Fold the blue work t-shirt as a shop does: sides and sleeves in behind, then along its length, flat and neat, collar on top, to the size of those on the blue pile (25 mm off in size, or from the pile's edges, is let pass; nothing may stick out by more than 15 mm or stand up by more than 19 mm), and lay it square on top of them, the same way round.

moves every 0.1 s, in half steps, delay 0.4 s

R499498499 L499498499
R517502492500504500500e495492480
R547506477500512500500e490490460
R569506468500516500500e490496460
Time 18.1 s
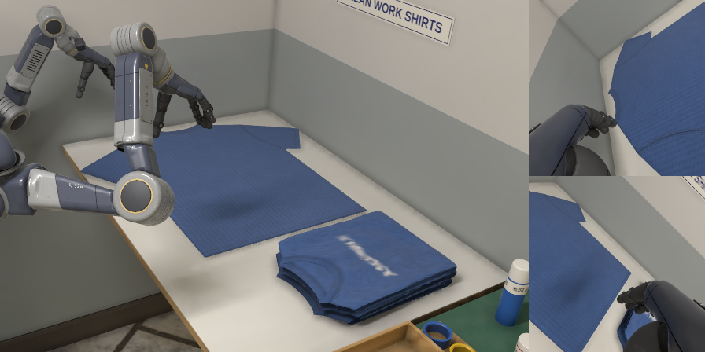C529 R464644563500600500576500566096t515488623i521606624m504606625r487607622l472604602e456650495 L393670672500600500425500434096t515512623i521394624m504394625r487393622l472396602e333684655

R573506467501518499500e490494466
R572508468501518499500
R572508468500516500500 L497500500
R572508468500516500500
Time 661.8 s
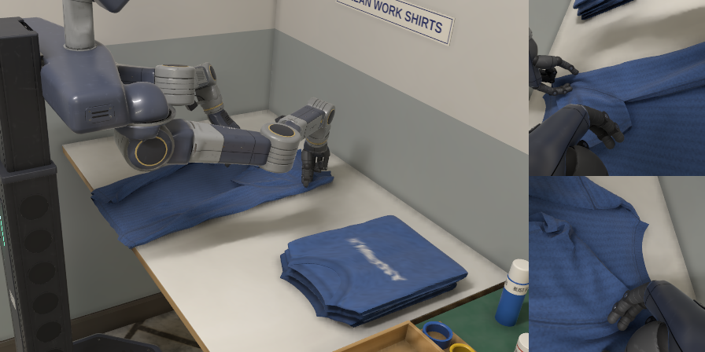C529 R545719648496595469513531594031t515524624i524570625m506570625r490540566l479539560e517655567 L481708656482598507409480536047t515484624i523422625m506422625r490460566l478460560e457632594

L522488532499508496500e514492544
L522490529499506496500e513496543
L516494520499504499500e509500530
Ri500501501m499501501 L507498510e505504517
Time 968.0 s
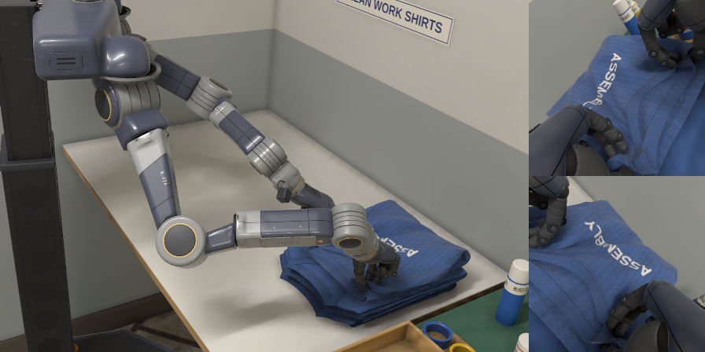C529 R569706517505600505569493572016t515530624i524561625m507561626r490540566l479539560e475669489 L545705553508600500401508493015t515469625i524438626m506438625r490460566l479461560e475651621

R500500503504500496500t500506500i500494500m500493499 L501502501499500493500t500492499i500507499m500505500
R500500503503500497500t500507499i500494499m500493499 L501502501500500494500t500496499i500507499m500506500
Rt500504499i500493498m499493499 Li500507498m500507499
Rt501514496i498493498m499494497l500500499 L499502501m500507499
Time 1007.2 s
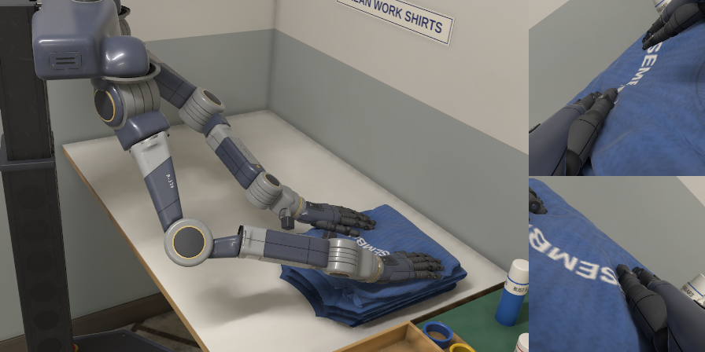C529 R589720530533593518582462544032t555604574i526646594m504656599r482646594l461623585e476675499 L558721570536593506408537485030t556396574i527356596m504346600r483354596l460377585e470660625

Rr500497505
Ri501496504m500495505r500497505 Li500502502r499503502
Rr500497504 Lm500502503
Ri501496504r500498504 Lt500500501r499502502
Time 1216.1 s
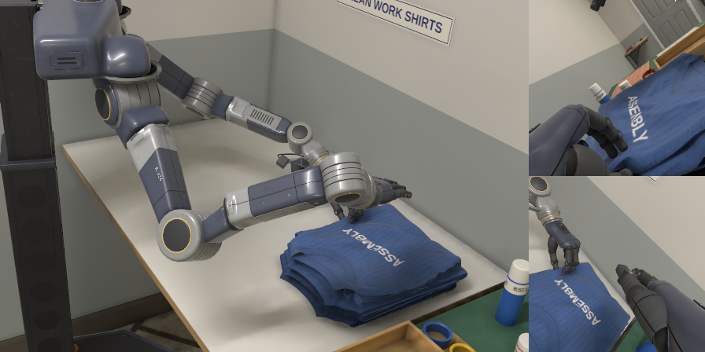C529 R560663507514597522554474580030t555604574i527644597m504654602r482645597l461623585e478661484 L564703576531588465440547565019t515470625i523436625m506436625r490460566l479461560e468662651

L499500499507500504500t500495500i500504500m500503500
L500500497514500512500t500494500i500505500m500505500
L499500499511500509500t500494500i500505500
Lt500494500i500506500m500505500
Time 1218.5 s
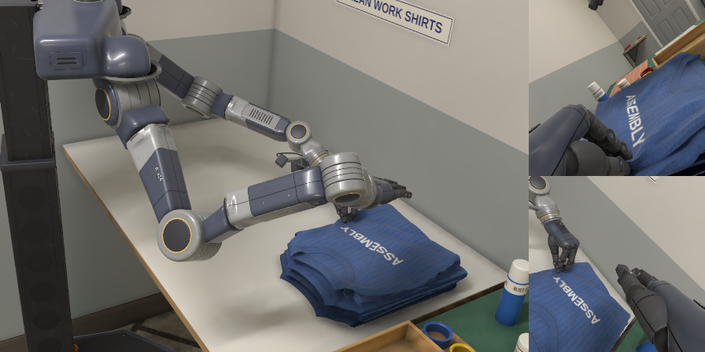C529 R560663507514597522554474580030t555604574i527644597m504654602r482645597l461623585e478661484 L563704577530589466440545566000t514461626i525450626m507448627r490460560l479460554e467662652

L493498507l500499499
L494498505r499499499
L494498505r499499499
L494498505
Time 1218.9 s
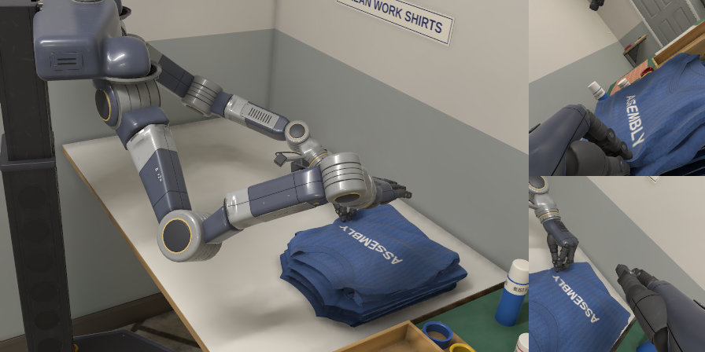C529 R560663507514597522554474580030t555604574i527644597m504654602r482645597l461623585e478661484 L563703578530589466440545566000t514460626i525450626m507448627r490459557l478459552e467661654

L494498505r500499499
L494498505
hold
hold
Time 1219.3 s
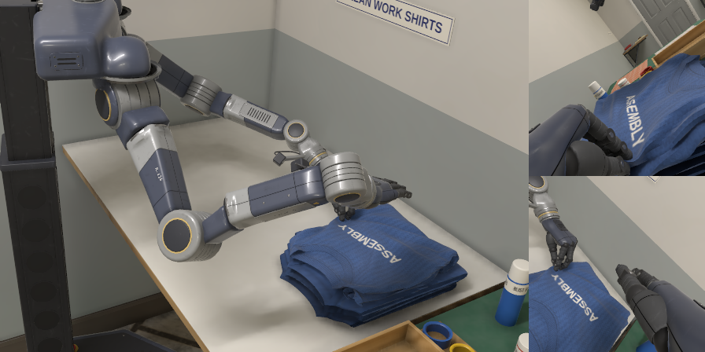C529 R560663507514597522554474580030t555604574i527644597m504654602r482645597l461623585e478661484 L562703579530589466440545566000t514460626i525450626m507448627r490458556l478458551e467662655

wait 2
Lt505464483i495514493m498516489r500501502l500501501
Lt502488494i498499499m499501495r500502506l501501502
Lt502508498i501488500m500489498l501502507
Lt503512498i504489499m500488498r500501508l500502505
Lt502514499i502486499m500489500l500501503
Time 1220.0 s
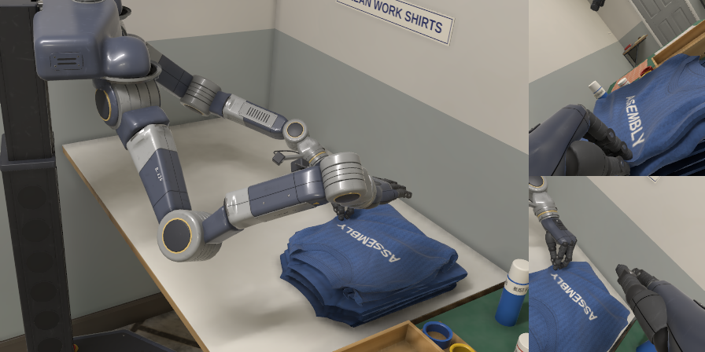C529 R560663507514597522554474580030t555604574i527644597m504654602r482645597l461623585e478661484 L562703580530589466440545566000t514460626i525450626m507448627r490457556l478458551e466662655

Lt500508500i500493500m500495500l500500502
Li500498500m500500501
Lt500499501r500500501
L496498501503500500500l500500501
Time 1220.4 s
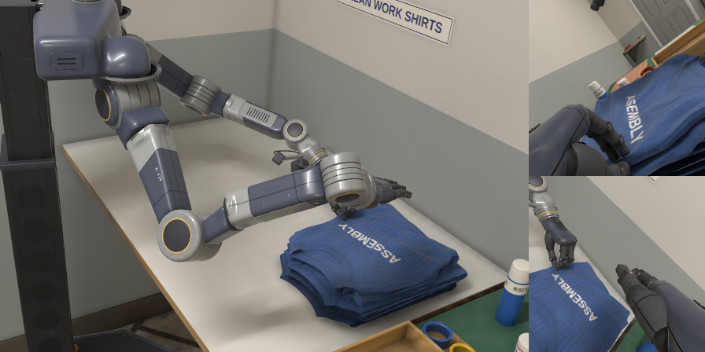C529 R560663507514597522554474580030t555604574i527644597m504654602r482645597l461623585e478661484 L562704580530589466440545566009t515464624i524441625m506439625r490459562l479460556e466662655

L494498503504500502500
L494498505504500504500
L494498505505500506500l501500501
L496498504505500506500
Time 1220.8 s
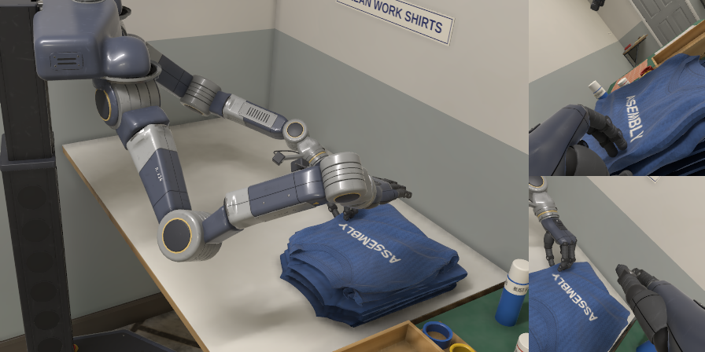C529 R560663507514597522554474580030t555604574i527644597m504654602r482645597l461623585e478661484 L562704580530589466440545566022t515472624i524435625m506435626r490460566l478460558e466662655

L494498503506500503500
L494498503506500503500
L496498504504500504500l500501500
L496498501504500504500
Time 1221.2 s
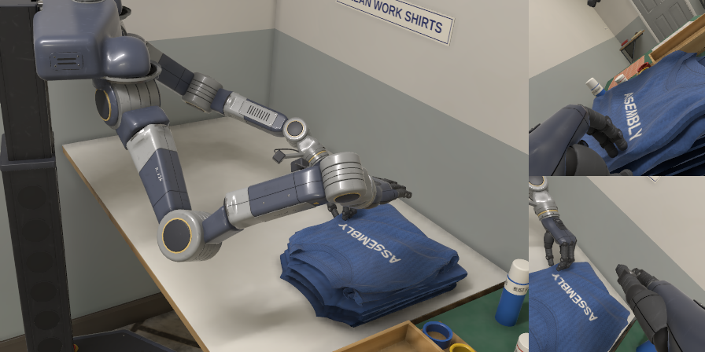C529 R560663507514597522554474580030t555604574i527644597m504654602r482645597l461623585e478661484 L561704581527591469439541568020t515471625i524435625m506435626r490460566l478460559e467660656

L497496500504500504500
L496488501506498503500
L494482503
L493476504501498501500
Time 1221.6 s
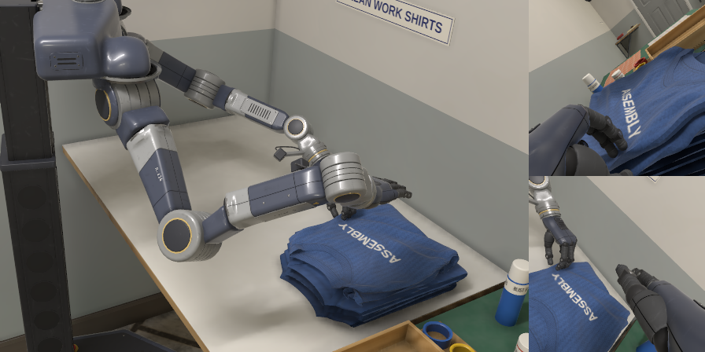C529 R560663507514597522554474580030t555604574i527644597m504654602r482645597l461623585e478661484 L561704581524593473438537569021t515471625i524435625m506435626r490460566l479461559e469658657

L494472505501496501500
L494472503501496501500e508476509
L494474503501496501500
L496474504501492501500
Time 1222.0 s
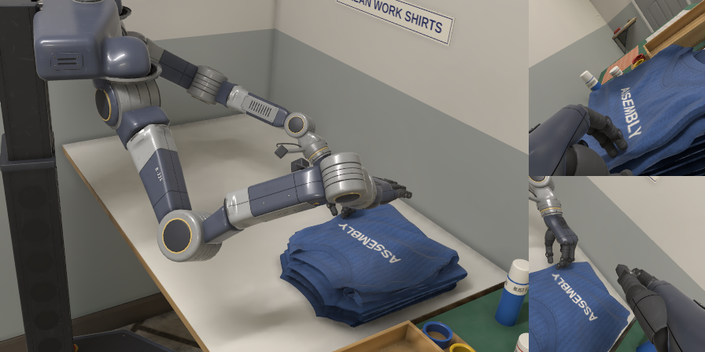C529 R560663507514597522554474580030t555604574i527644597m504654602r482645597l461623585e478661484 L560702581522594476436533570021t515471625i524435625m506435626r490460566l479461559e470655658

L493476501501488501500
L492474500501488501500
L492474500501486501500
L490472498500486500500e508474509
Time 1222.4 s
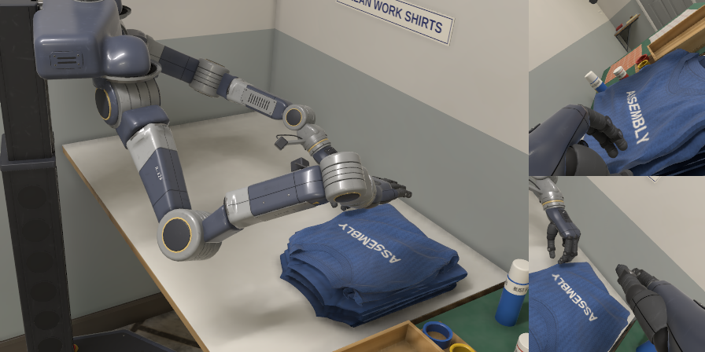C529 R560663507514597522553474580030t555604574i527644597m504654602r482645597l461623585e478661484 L560697582522595478434531568021t515471625i524435625m506435626r490460566l479461559e471650660

L487472495499486501500
L487472495500484503500
L486474494501484501500
L483472491501484501500
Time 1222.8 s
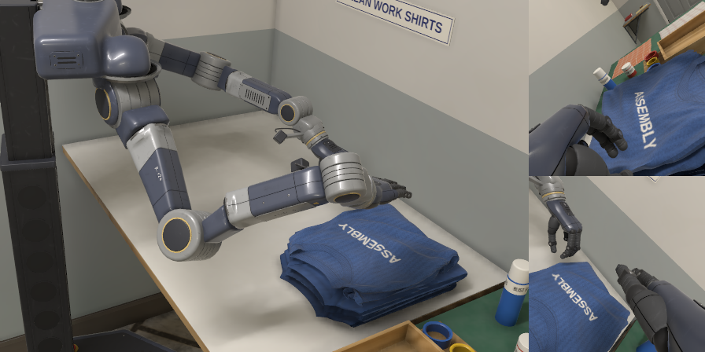C529 R560663507514597522554474580030t555604574i527644597m504654602r482645597l461623585e478661484 L559691582523596481427530562021t515471625i524435625m506435626r490460566l479461559e472646663

L482472490501484501500
L481472488500484500500
L478474488500484500500
L476476487501484501500
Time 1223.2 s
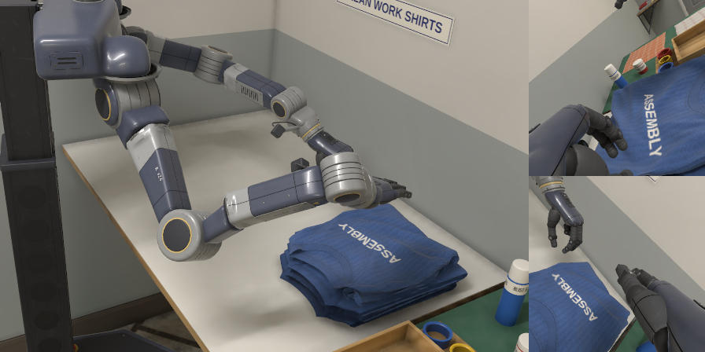C529 R560663507514597522554474580030t555604574i527644597m504654602r482645597l461623585e478661484 L557686581524596484420529553021t515471625i524435625m506435626r490460566l479461559e473643664

L478476485501484501500
L476478484500484503500e510488482
L475480482500486503500
L474480481501486501500
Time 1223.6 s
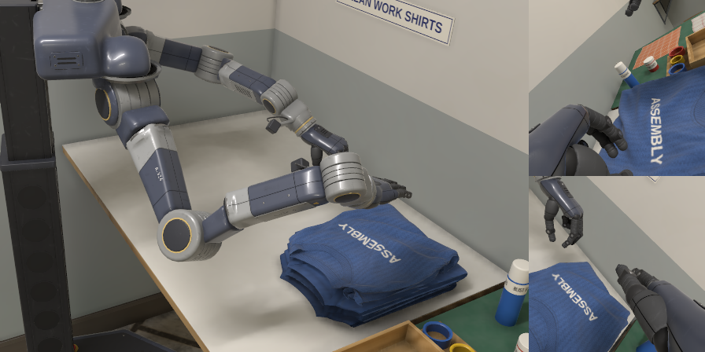C529 R560663507514597522554474580030t555604574i527644597m504654602r482645597l461623585e478661484 L553680578525596487414528543021t515471625i524435625m506435626r490460566l479461559e474642663

L474482481501484501500
L472484479500486500500
L474486481500486500500
L472488479501486501500
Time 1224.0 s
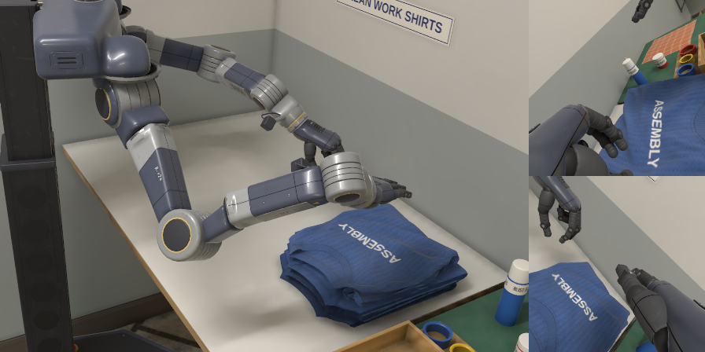C529 R560663507514597522554474580030t555604574i527644597m504654602r482645597l461623585e478661484 L548675575525596490409527532021t515471625i524435625m506435626r490460566l479461559e476640659

L474488481501488501500
L474490481501488501500e509490472
L474492481501488501500e509488472
L475492482501490501500
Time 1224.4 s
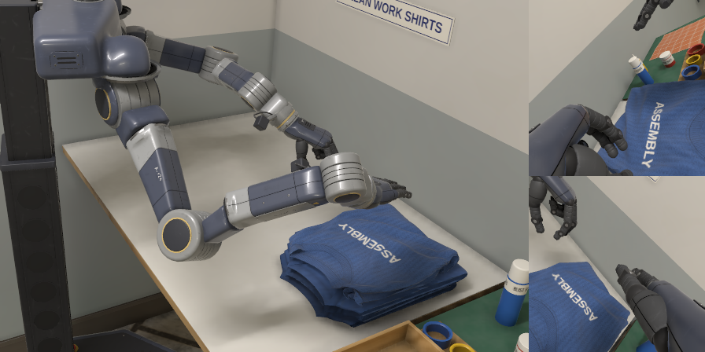C529 R560663507514597522554474580030t555604574i527644597m504654602r482645597l461623585e478661484 L543672570525597493406526522021t515471625i524435625m506435626r490460566l479461559e478640654

L476494484500490500500
L479496484500492500500
L482496487501494501500
L489496494500496500500
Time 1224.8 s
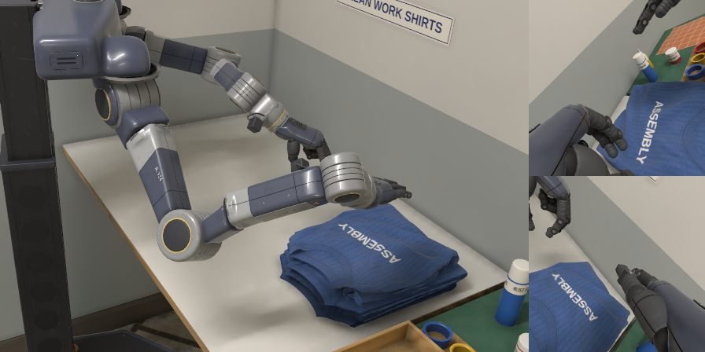C529 R560663507514597522554474580030t555604574i527644597m504654602r482645597l461623585e478661484 L538670566524597496404525513021t515471625i524435625m506435626r490460566l479461559e480638648

L493498498500498500500
hold
hold
hold
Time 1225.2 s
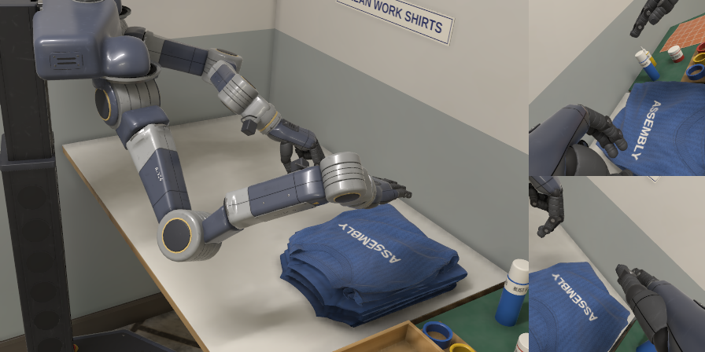C529 R560663507514597522553474580030t555604574i527644597m504654602r482645597l461623585e478661484 L534669562524597498403524507021t515471625i524435625m506435626r490460566l479461559e481637642

hold
L499500501
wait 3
Lt503499500i500497501m500499500
Lt525487497i501480502m500488503r500500502l500500501
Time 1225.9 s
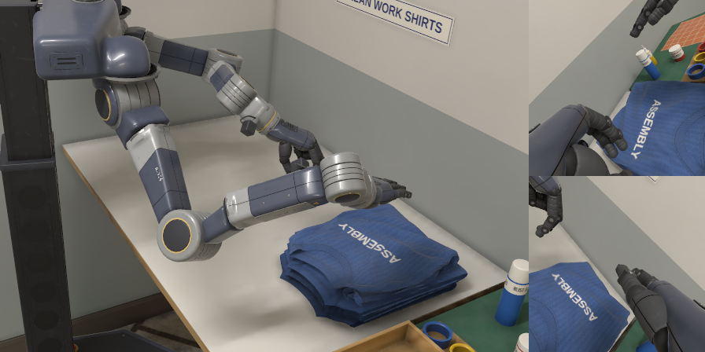C529 R560663507514597522554474580030t555604574i527644597m504654602r482645597l461623585e478661484 L534669562524597498403524506021t515471625i524435625m506435626r490460566l479461559e481637642

Lt545469486i503453494m500462504r499494531l500501511
Lt547452470i503432477m499432491r495455554l493481539
Lt524444458i501446475m498427474r494410538l484441540
Lt498452461i500468478r495405504l481419515
Lt488470476r495440482l484437491
Li500495494m499493493l496473486
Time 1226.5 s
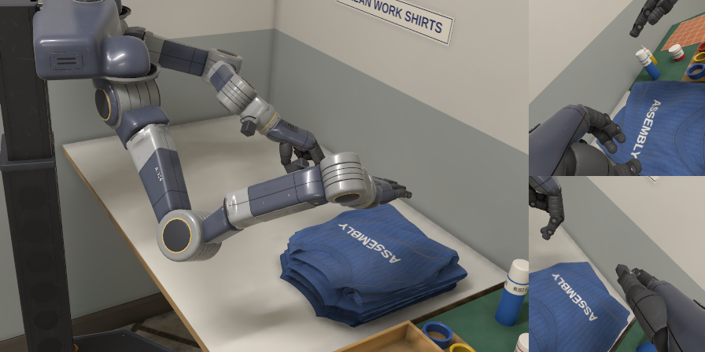C529 R560663507514597522554474580030t555604574i527644597m504654602r482645597l461623585e478661484 L534670562524597498403524506027t539460623i525415627m507421629r489461573l479462562e481637642

Lt494495497i500497496r499493493l500492493
Rt502499501i500498502 Lt497499500r499495494l501494494
Rt517484510i499491509m500494505r500496505l500499501
Rt522456528i499480518m501484513r502455523l501485512
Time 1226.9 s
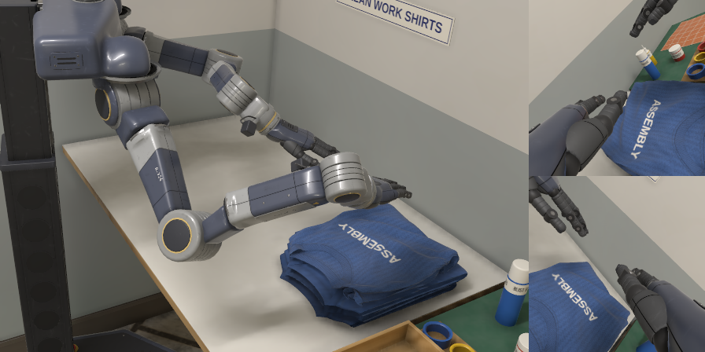C529 R560663507514597522554474580030t555604574i527644597m504654602r482645597l461623585e478661484 L534670562524597498403524506031t561400577i527359600m505350605r484364607l460387595e481637642

Rt503426543i498472522m502469520r505410508l510442516
Rt462409542i498473518m502460517r507405469l517420489
Rt441423523r506440449l515436463
Rt452455506i499489504l512472462
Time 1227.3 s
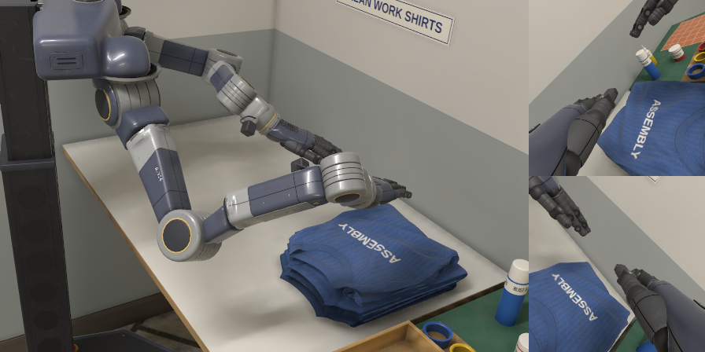C529 R560663507514597522554474580031t560601576i526641600m504652603r483645598l461623585e478661484 L534670562524597498403524506028t555396574i527358600m504347602r483356599l460378586e481637642

Rt475478497l505498481
Rt491492498r500500494l501499494
R499500501t496508500i500494500m500492500r500501496l501500496
R499504501t498515501i500490500m500487500
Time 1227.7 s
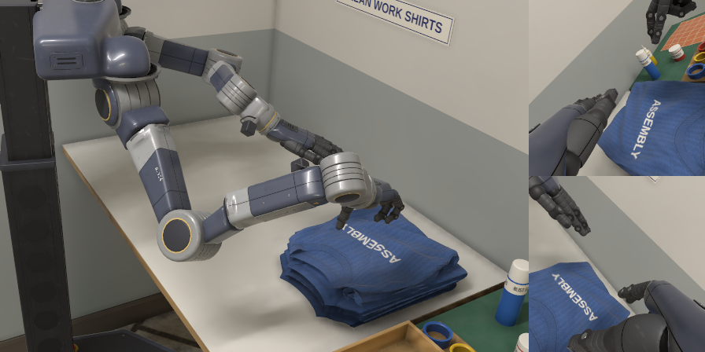C529 R560663507514597522554474580087t542509626i524610623m506611625r489542583l474542581e478661484 L534670562524597498403524506028t555396575i527358599m504347602r483356598l460377585e481637642

R497508500t499514501m500487501
R497512500501500499500t500512500i500490499m500487500
R497514500t500512500i501489500m500488500
R499514501t500513500i501488500m500488500
